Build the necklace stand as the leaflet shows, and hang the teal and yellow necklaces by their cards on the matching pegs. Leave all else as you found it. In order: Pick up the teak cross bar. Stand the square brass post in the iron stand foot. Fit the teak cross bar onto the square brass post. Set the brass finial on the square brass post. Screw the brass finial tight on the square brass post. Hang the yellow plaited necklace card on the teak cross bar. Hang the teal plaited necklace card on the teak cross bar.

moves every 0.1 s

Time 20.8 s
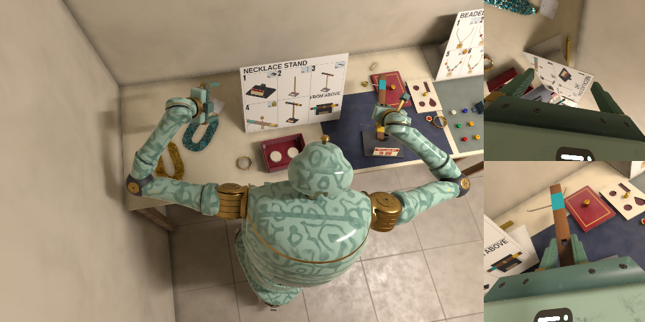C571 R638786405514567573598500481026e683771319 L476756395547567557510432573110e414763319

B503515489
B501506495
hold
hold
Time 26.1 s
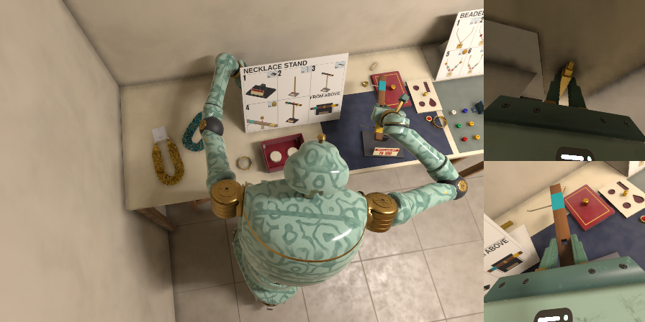C571 R637786404515567573598500480026e680771317 L514819453557582509484500599015e470780377

hold
L488499497
L476499495
L468499494
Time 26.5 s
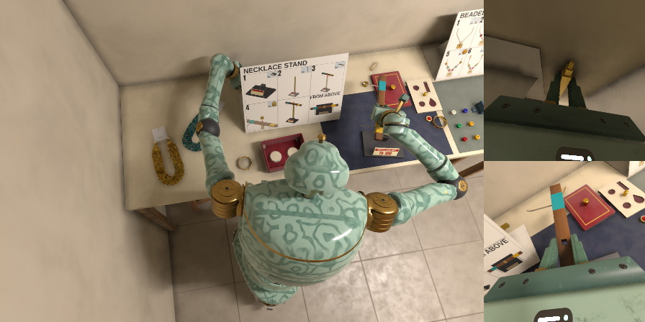C571 R637786404515567573598500480026e680771317 L507819452557582509484500599015e466781376

L467499494
L465499494
L465499493
L465499493
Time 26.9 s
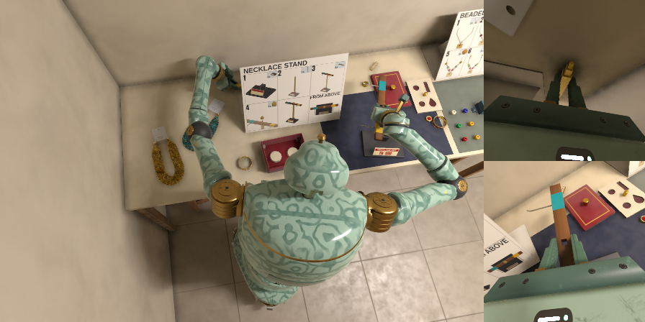C571 R637786404515567573598500480026e680771317 L492819449557582509484500599015e458781373

L465499494
L468498494
L474498495500500500518
L485499497
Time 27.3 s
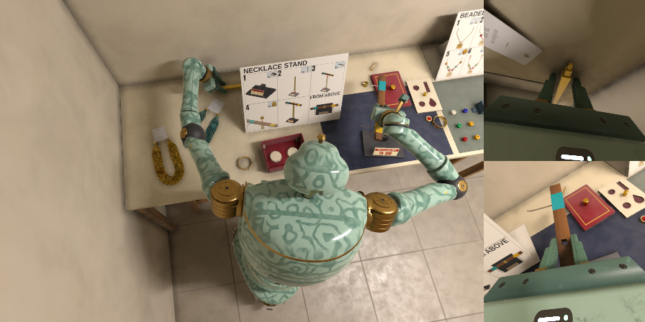C571 R637786404515567573598500480026e680771317 L479819447557582509485500599033e453780370

hold
hold
L503500500
L513500501
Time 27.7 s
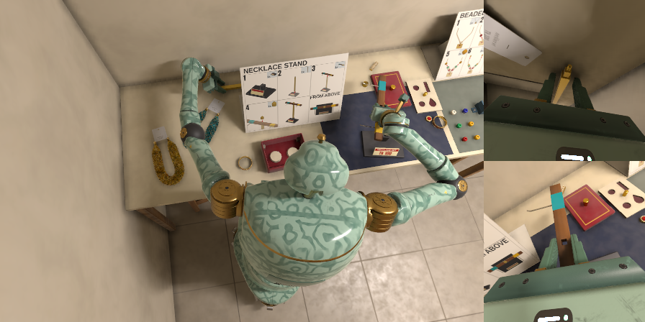C571 R637786404515567573598500480026e680771317 L480819448557582509485500599033e452780370

L526499504
L537499506
L543499507
L545499507
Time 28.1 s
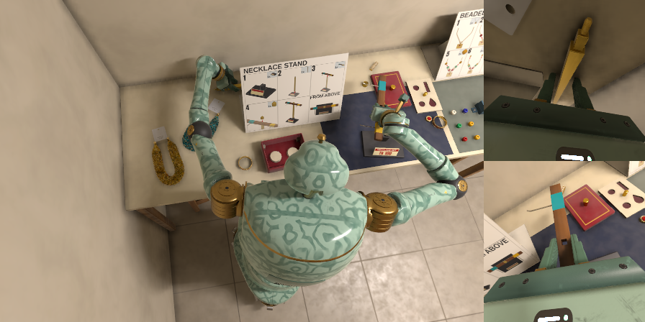C571 R637786404515567572598500480026e680771317 L496819450557582508485500599033e459781373

L544499507
L538499506
L531499505
L517499502
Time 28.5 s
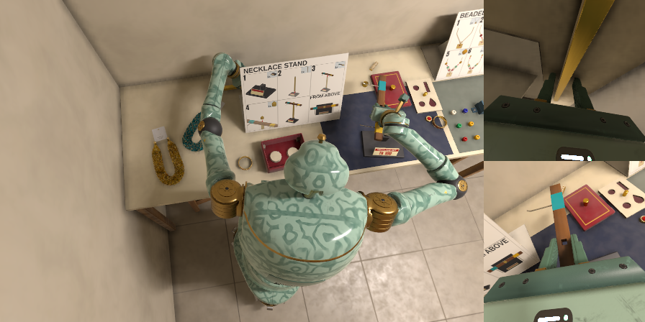C571 R637786404515567573598500480026e680771317 L512819453557582508485501599033e469780376

L505499500
hold
L499499499500500500467
L500500499
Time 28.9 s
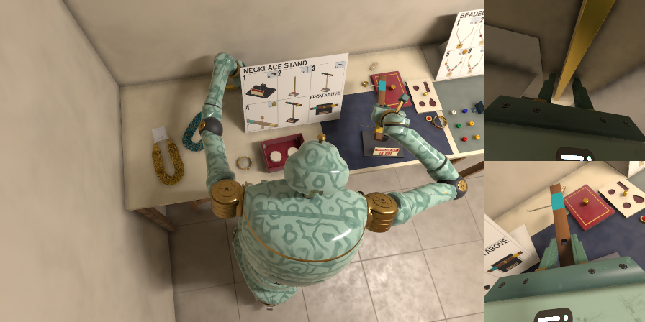C571 R637786404515567573598500480026e680771317 L512819453557582508485501599020e469780376

hold
L500500500
hold
hold
L492489498
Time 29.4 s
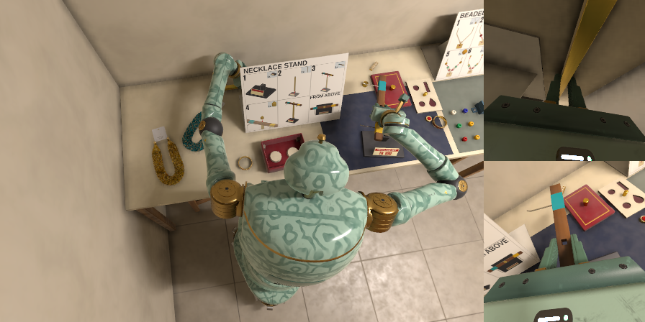C571 R637786404515567573598500480026e680771317 L512819452557582508485501599015e469780376

L483478497
L474469496503501502500
L467465496506504505500e474486495
L458463496510507509500
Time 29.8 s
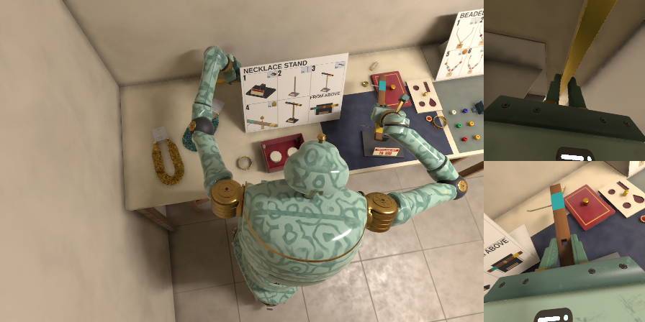C571 R637786404515567573598500480026e680771317 L500806451552584512488493599015e461777375

L452462496514509512500
L449461496517510514500
L449461496517511515500
L453462493518513516500
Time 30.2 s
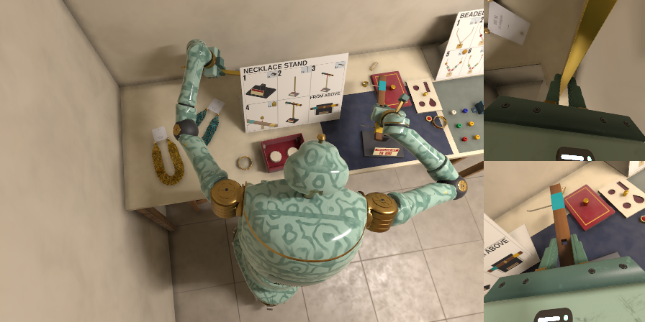C571 R637786404515567573598500480026e680771317 L478789450536589527508468595015e448771370

L459463490519515516500
L468466487519517516500
L478470485518519515500
L487474483517520514500
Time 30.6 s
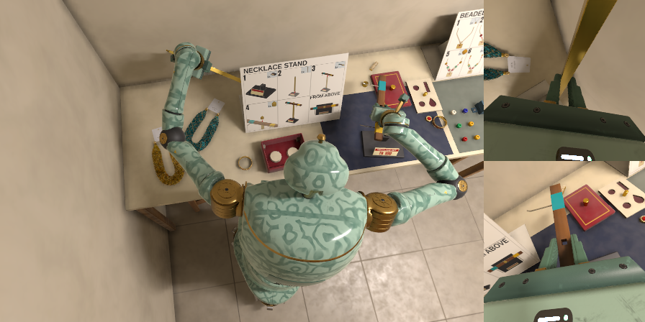C571 R637786404515567573598500480026e680771317 L465776444525586545541449576015e436769362

L493476481516520514500
L499478479516521514500
L504480477516522514500
L508482476515522513500
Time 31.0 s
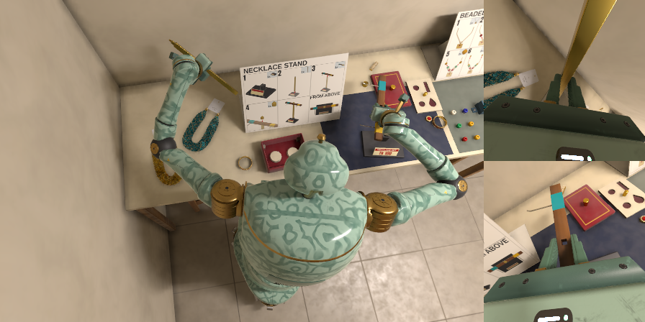C571 R637786404515567573598500480026e680771317 L465767435523578558572446544015e428771354

L510483476514522513500
L511483476514522513500
L511483476515522513500
L511484475515522513500e492506485
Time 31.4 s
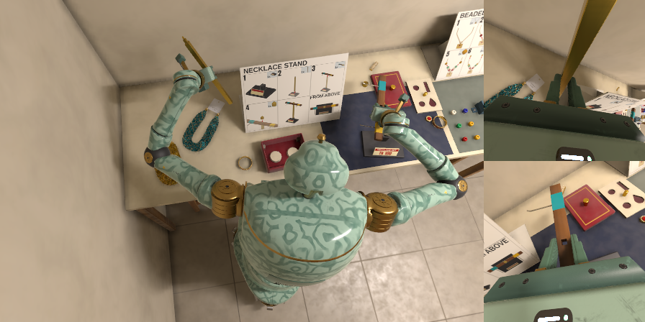C571 R637786404515567573598500480026e680771317 L470760424528569566590458506015e423772347

L512484475514523513500
L512483475514523513500
L512483475515522513500
L512484475514522513500
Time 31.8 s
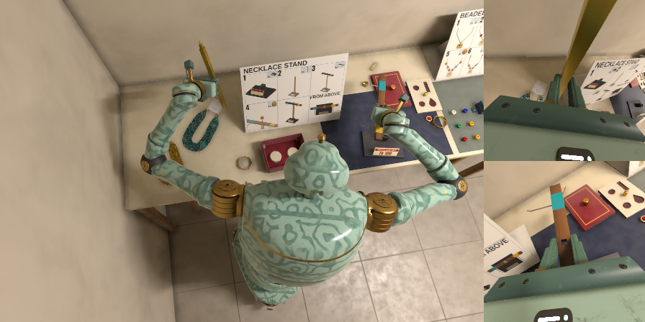C571 R637786404515567572598500480026e680771317 L475753413537561571593480468015e420774341

L511485476513521512500e499507495
L509487480511518510500
L507491486508513507500
L504494492504507504500
